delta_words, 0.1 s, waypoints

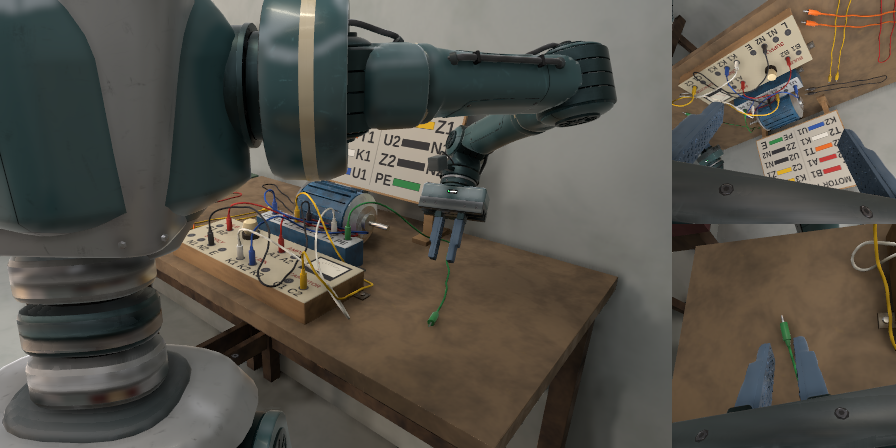R 183 350 742, -27 78 -56, -87 5 49, 20. L -402 55 866, 43 85 30, -15 -26 95, 110. Base. Camera 456, 0 37 93, 100 0 0

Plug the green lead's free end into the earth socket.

R right 7 down 50 near 7 tipnear 9 tipleft 8 L down 1 B500500500
